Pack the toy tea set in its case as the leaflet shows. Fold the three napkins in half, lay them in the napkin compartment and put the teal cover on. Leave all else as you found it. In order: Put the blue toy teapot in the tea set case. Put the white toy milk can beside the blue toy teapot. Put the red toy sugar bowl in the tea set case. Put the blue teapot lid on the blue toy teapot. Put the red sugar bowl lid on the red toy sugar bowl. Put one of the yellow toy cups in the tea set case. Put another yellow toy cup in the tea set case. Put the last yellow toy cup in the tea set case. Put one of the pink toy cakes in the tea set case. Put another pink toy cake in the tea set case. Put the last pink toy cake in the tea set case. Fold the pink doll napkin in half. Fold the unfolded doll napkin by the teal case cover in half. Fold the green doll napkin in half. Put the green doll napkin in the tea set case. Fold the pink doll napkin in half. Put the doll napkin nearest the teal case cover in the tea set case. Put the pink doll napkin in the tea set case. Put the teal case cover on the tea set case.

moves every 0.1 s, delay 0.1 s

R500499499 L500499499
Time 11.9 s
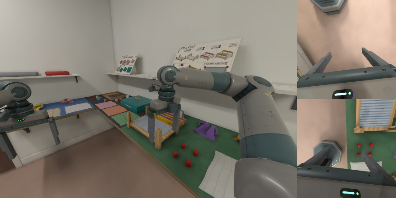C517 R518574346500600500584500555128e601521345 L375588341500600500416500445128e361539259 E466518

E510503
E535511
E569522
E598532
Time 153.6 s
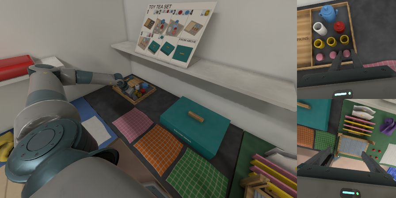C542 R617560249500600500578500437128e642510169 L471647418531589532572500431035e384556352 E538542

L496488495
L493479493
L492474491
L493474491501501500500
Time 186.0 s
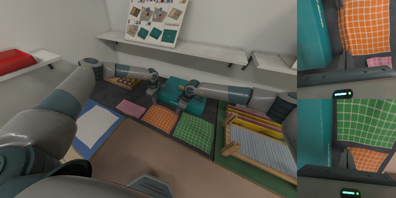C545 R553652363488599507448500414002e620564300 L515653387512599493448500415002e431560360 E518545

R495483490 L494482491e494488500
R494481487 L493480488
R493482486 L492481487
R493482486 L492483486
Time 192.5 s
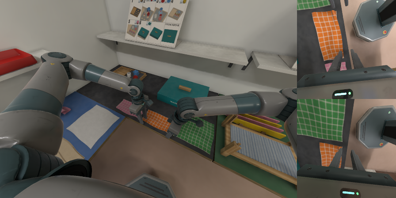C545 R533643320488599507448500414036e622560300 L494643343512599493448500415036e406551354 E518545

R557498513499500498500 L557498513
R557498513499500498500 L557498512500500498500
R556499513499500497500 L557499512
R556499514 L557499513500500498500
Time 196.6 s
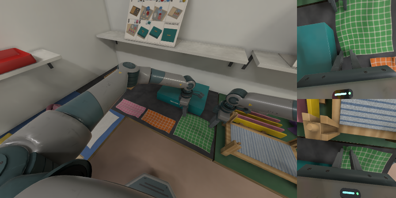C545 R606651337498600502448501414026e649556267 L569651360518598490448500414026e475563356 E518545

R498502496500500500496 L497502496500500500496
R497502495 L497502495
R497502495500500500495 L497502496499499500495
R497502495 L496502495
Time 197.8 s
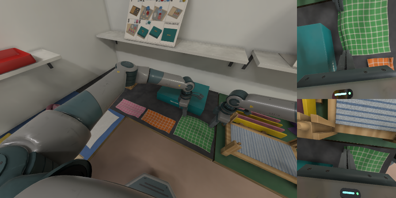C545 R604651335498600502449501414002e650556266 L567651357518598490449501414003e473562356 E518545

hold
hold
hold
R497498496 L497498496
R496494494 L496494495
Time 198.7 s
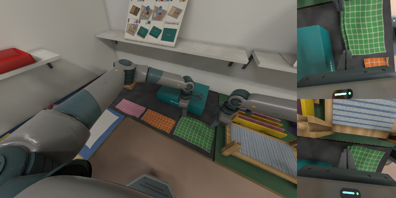C545 R603648332497600502448500414002e651554264 L565648355518598490449501414002e470560357 E518545

R491482486 L491483486
R491482486 L491483486
R491484485e502490496 L491484485
R491485484 L490484485
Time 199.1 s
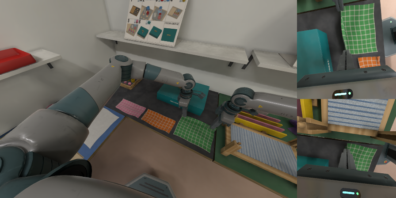C545 R600641327497600502449500414002e652552262 L562641350518598490448501414002e467556358 E518545

R490486484 L489486484
R489489483 L489490482
R489494482 L489494482
R489499482 L489499482
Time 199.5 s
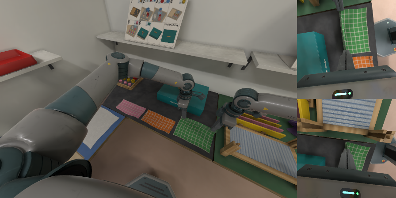C545 R597638322498600502448501414002e653550259 L559638345518598490449501414002e464553359 E518545

R489504481 L488504482
R489508482 L489508482
R489511483 L489510482
R489512484 L490512483
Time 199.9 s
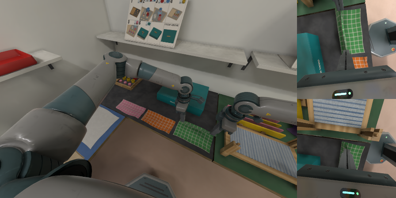C545 R593639316498600502448500414002e654551258 L555639338518598490449500414002e462553359 E518545

R490513484 L490514485
R491515485 L491515486
R491515486e499508502 L491516486
R491515486e499507502 L491515486e498509500
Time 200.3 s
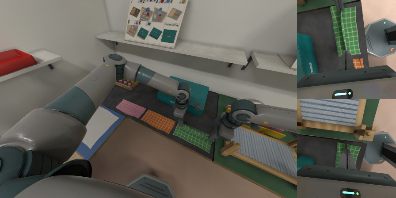C545 R590644310498600502449500414002e654554257 L552644333518598490448500414002e460556359 E518545

R492512488 L492513488e499507500
R494509491 L494508491
R496506494 L496506494
hold
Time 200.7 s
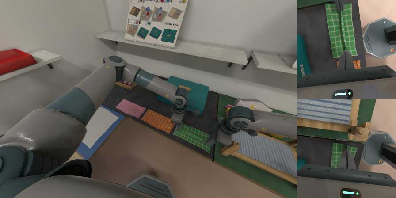C545 R587649306498600502449500414002e654556257 L550649329518598490448500414002e460557359 E518545

hold
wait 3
L498499500
hold
L497499500
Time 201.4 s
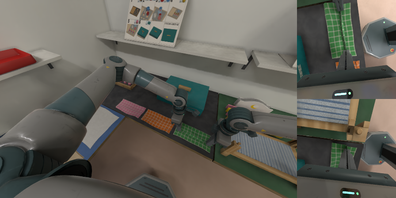C545 R587649306497600502449500414002e654557257 L549649328518598489448500414002e460558359 E518545

hold
hold
hold
R500499499500500500510 L499500499500500500510
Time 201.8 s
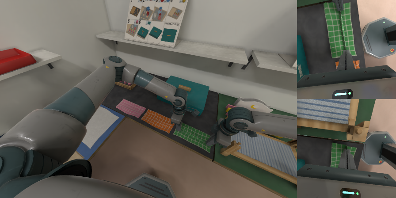C545 R587649306497600502449500414002e654557257 L549649328518598489448500414002e459558360 E518545

R499500498500500500524 L498500498500500500524
R497500496 L497500496
R495500494500500500510 L496500494500500500510
R495501492 L495501493
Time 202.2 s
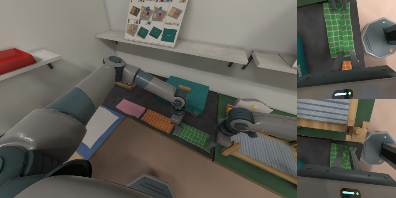C545 R586649305497600502448500414036e654557257 L548649328518598489448500414036e459558360 E518545

R494501491 L494501491
R494501490 L494501490
R493500490 L493500489
R493499489e499499502 L493499489
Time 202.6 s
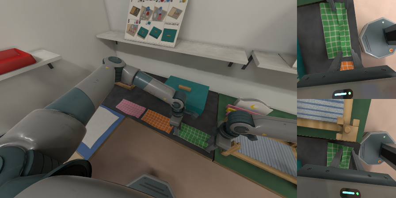C545 R585650302497600502449500414036e655558257 L547650325518598489449500414036e458558360 E518545

R493499489 L493499489
R493499489 L493499489
R493499489 L493499489
R493499488 L493499488
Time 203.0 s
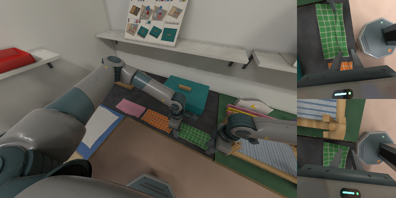C545 R582649298497600502448500414036e655557257 L544649321518598489448500414036e458558360 E518545

R492499488 L492500488e499498500
R492499488 L492499489
R492499489 L492499489
R493500489 L493500488
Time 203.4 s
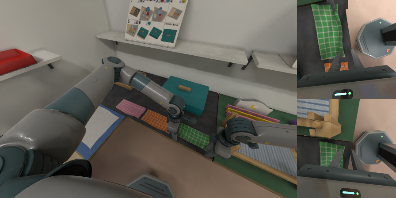C545 R580650294497600502449500414036e654559257 L542650317518598489448500414036e457559360 E518545

R494498489 L493499489
R494495489 L494495490
R494490490 L494490491
R494482493 L495482492
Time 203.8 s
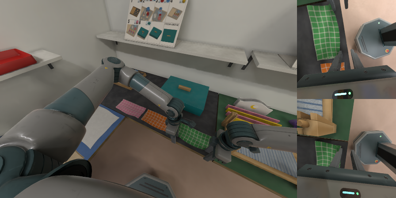C545 R578650290497600502449500414036e654559257 L540650314518598489448500414036e457559360 E518545

R496477495 L496477494
R497481497500500499500 L497481497
hold
L499497499
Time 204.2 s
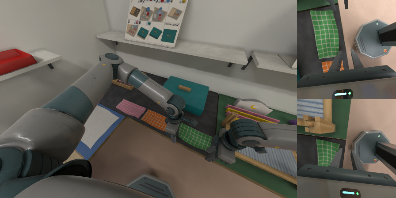C545 R577643289497600502449501414036e655556257 L539643312518598490449500414036e456555360 E518545

hold
hold
R500494500 L500499501500496500500
R501488500 L502499503500492501500
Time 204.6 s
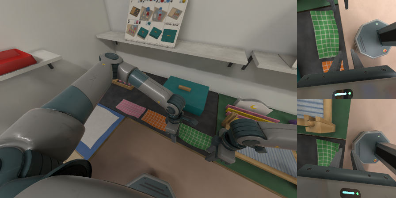C545 R577643289498600502448500414036e655556257 L539643312518598489449500414036e456554360 E518545

R502480500 L504498506500487502500
R503475500 L505498507500483503503
R504472500500500501500 L506498508501480503500
R504473500 L506498508501479503500
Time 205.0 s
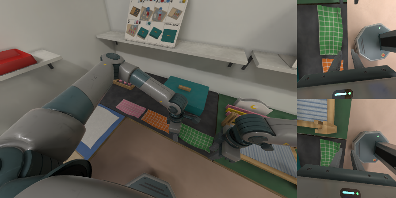C545 R578636289498600502448501414036e655552255 L541642314516598492464499407039e458554360 E518545

R502481500 L507498509501479503500
L506498509500481502500
R499497500 L504499506500487501500
L501499503
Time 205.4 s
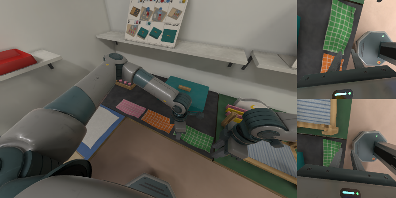C545 R579630289497600502448500414036e656548252 L543642318514599496488498401039e461554360 E518545

hold
hold
R501494502 L500499500500497500500
R504487505 L501500502500493501500
R507479509e501484495 L503500504500487502500e508498500
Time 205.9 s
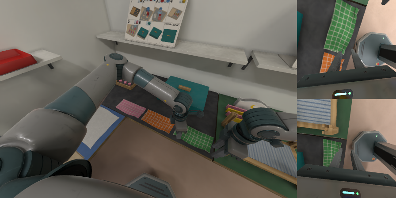C545 R579630290497600502448500414036e656548252 L544642318514599497492498400039e462555359 E518545

R509473511 L504500505500483502500
R511470513 L504500505500481502500
R512469513499500499500 L504501506499481502500
R513471510 L504500506499481502500
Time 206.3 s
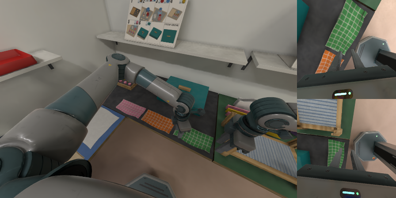C545 R583622293497600502448500414036e657543250 L545643320512599499511498401039e464555359 E518545

R516474505 L505500506500480502500
R521479496 L505500506500480502500
R526484489 L505500506500480502500
R528487484 L505500506500481501500
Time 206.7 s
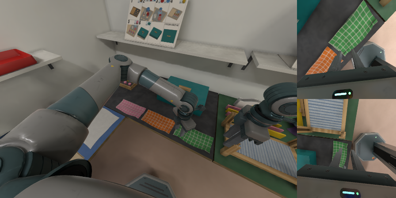C545 R589612295497600501448499414036e658539244 L547643322509600501535498407039e467556358 E518545

R528487483 L504501506501481501500
R528487483 L504501506501481501500e509499498
R529487483e506502460 L504501506501480501500e510499497
R529488483 L505500506501480501500
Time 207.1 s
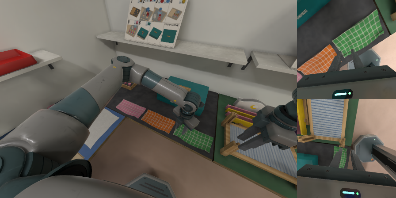C545 R599608290497600501448500414036e661540229 L549644325507600503557499418039e470557358 E518545

R529487483 L505500506501480501500
R528488483 L504503507500481501500
R527488483 L504505508499481501500
R523490486 L503506507499484501500
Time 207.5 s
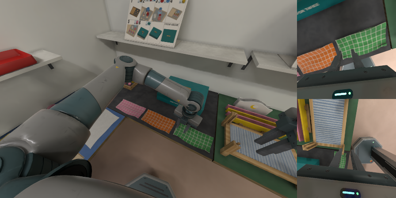C544 R610603284497600501448499414036e662541215 L551644327504600505576500435039e473557357 E518545

R517491490 L502505505499488501500
R509494494 L501503503500493501500
R503497497
hold
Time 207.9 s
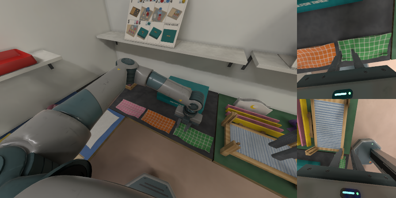C544 R617600280497600501448499414036e662543207 L553646329502600504586501448039e474559356 E518545

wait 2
L499500499
L498502499500500499500
L498505498
L498507498
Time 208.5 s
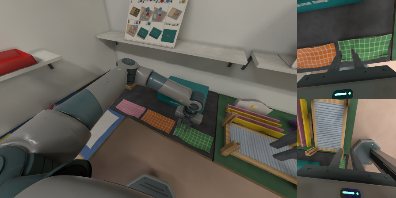C544 R617600279497600501448499414036e662543207 L553647329502600505586501449039e474559356 E518545

L498508499
L499508499
L498508499
L498507498500500499500
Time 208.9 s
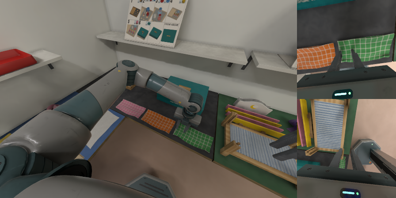C545 R617600279497600501448499414036e662543207 L552650329502600505586500449039e474561356 E518545

L498506498
L499504499
hold
hold
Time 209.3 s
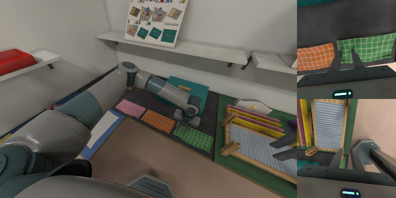C545 R617600279497600501448499414036e662543207 L552652329503600505586500449039e474563356 E518545

L500501499500501500497
L501501499500501500491
L501501498
L502500498500500499497
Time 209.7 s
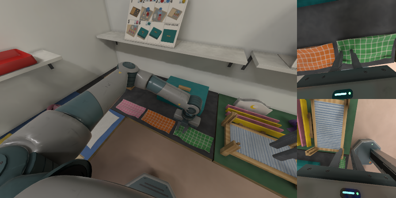C544 R617600279497600501448499414036e662543207 L552652329502600505586500448030e474563356 E518545

L502500497
L502501497500500499495
L502501497
L502500498500500500495
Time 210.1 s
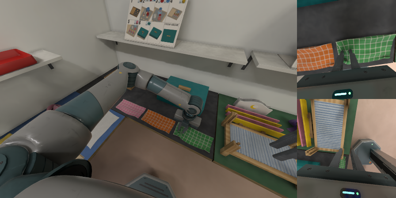C544 R617600279497600501448499414036e662543207 L553652328503600505586500448022e475563356 E518545

L502500498
L502500498500500500496
L502500498
L502500498500500499496
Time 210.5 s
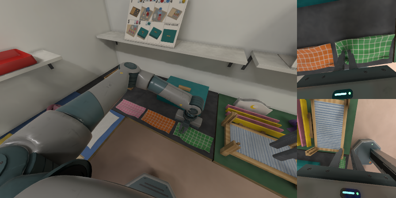C544 R617600279497600501448499414036e662543207 L554652328503600505586500448013e476563355 E518545

L501500498
L501501497500500499497
L501501497
L502500497500500500495
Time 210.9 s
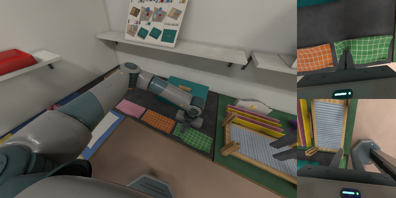C544 R617600279497600501448499414036e662543207 L555652327503600505586500448003e476563355 E518545

L502501498
L502501498
hold
hold
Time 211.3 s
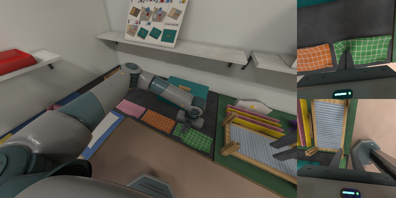C544 R617600279497600501448499414036e662543207 L556652327503600505586500448002e477564355 E518545

hold
L499500499500500500510
L498500500500500500509
L497501501
L496500501500500499504
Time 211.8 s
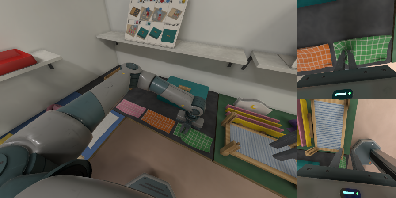C544 R617600279497600501448499414036e662543207 L556652327503600505586500448011e478564355 E518545

L495500501
L495501501500500500509
L495501502
L495501502500500500506
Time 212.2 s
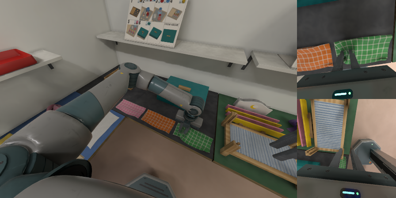C544 R617600279497600501448499414036e662543207 L555652327503600504586499448021e476564355 E518545

L495501502
L495501502500500500505
L495501502
L495501502500500500504
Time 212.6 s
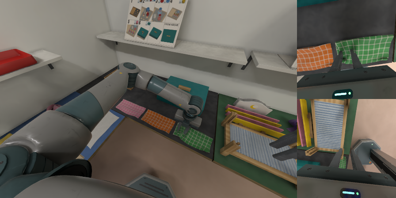C544 R617600280497600501448499414036e662543207 L554652328503600504586499448032e475564356 E518545

L495501501
L496500501
L497497501
L497493501500500500508
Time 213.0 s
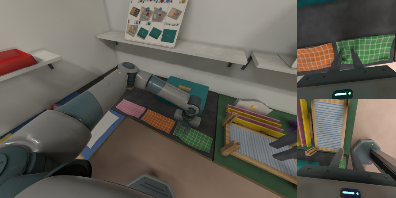C544 R617600280497600501448499414036e662543207 L553652329503600504586499448036e474563356 E518545

L496490501
L495490501
L496493501
hold
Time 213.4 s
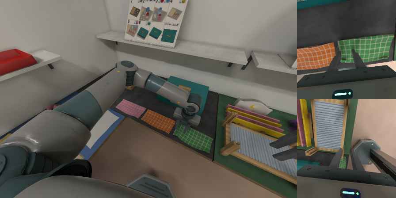C544 R617600279497600501448499414036e662543207 L552649329503600504586499448044e473562356 E518545

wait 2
L499500500
L498502500499499500500
L497504501498499501500
L497505502497499501500
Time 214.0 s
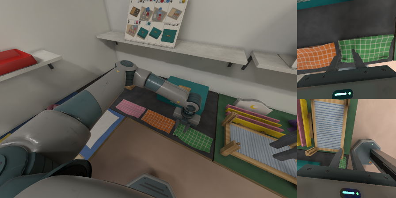C544 R617600279497600501448499414036e662543207 L551649329503600504586499449044e472562357 E518545

L498505502
L498506500
L499506499
L499504499
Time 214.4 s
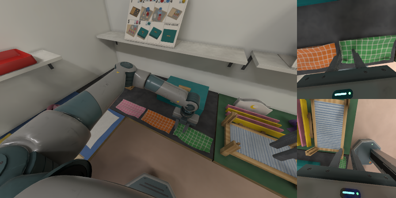C545 R617600279497600501448499414036e662543207 L551652330502600501586499449044e471563357 E518545

L499502500
hold
hold
L500502499500500500495
L501501499500500500490
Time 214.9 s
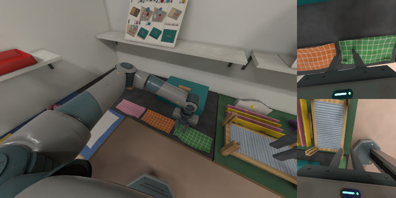C544 R617600279497600501448499414036e662543207 L551652330502600501586499449044e472564357 E518545

L502501498
L502501498500500499496
L502501497
L502501497500500499496
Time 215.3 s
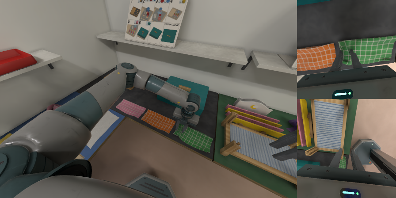C544 R617600279497600501448499414036e662543207 L551652330502600501586499449030e473564356 E518545

L502501497
L502501497500500500495
L502501497
L502501497500500500496
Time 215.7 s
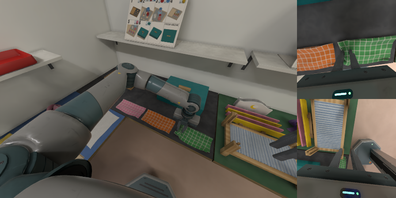C544 R617600279497600501448499414036e662543207 L552652329502600501586499449022e473564356 E518545

L502501498
L502501498500500499495
L502501497
L502501497500500499497e504499499
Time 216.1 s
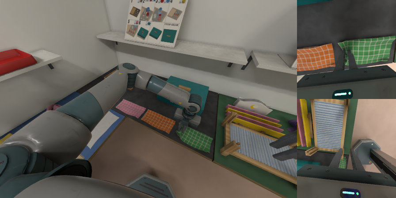C544 R617600279497600501448499414036e662543207 L553652329502600501586499449013e474564356 E518545

L503501497
L503502497500500500497
L502502497
L502502497500500500495
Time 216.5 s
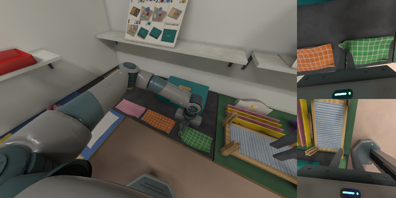C544 R617600279497600501448499414036e662543207 L554652328502600501586499449005e475563356 E518545

L502502497
L502502497
hold
hold
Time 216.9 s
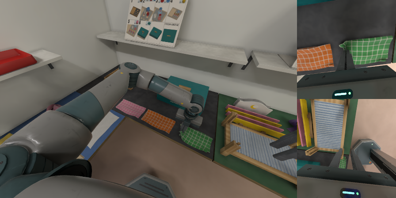C544 R618600279498600501448499414036e662543207 L555652328501600502586500449003e477563355 E518545

hold
L500497498
L500492498
L499485500
L498478501
